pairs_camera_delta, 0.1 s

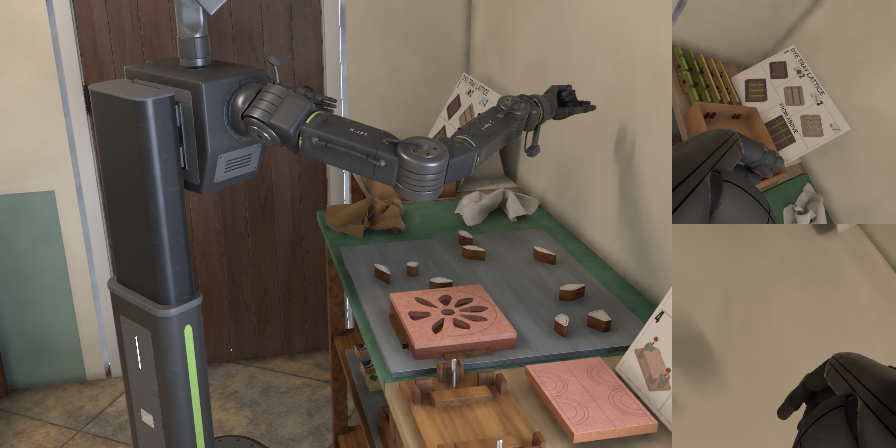R 533 -250 1700, 99 -8 -9, 6 -34 94, 19, tips 13 17 105, 13 61 105, 5 36 62, -8 34 56, -18 33 50. L -25 -323 2101, 91 27 -32, -34 4 -94, 81, tips 13 10 103, 18 -89 104, 3 -89 105, -11 -90 102, -24 -88 86. Base. Camera 811, -3 -93 -38

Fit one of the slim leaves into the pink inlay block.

R: position x=+17 y=+83 z=+42 rotation rx=+15.1 ry=+2.0 rz=+23.3 grip=-1 thumb thumb_x=+0 thumb_y=+1 thumb_z=+0 index index_x=+0 index_y=+1 index_z=+0 middle middle_x=+0 middle_y=+0 middle_z=+0 ring ring_x=+0 ring_y=+0 ring_z=+0 little little_x=+0 little_y=-1 little_z=+0 | L: position x=+0 y=+0 z=+0 rotation rx=+0.0 ry=+0.1 rz=-0.1 | base forward=+0 left=+0 turn_left=+0.0
